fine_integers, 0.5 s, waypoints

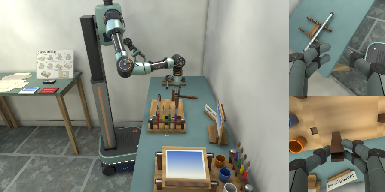R 419 -454 150, 0 2 -100, 39 92 2, 15, tips 0 -16 145, 12 16 146, -12 16 146. L 284 153 192, 44 -57 -70, -90 -27 -34, 22, tips 0 20 146, 12 -19 147, -12 -19 146. Base. Camera 66 -1526 767, 11 87 -48, 99 -16 -6
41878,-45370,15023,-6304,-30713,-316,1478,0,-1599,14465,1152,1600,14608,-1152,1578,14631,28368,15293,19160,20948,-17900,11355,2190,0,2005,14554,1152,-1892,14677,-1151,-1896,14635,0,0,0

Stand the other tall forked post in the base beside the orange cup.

37952,-51939,12363,-3842,-31092,-320,44,0,907,13105,1152,-501,13707,-1151,-440,13702,28362,15310,19154,20952,-17897,11358,2163,0,1977,14572,1152,-1798,14622,-1152,-1906,14630,-7,-6,-4
